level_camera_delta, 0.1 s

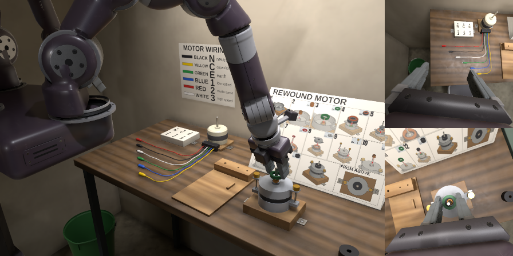R 207 436 752, 31 90 30, 68 1 -73, 34. L -374 278 1151, 39 87 31, 64 -1 -77, 94. Base. Camera 571, -2 37 93, 100 5 0

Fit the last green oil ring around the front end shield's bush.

R500502500499500499493 L500500500 B500500500
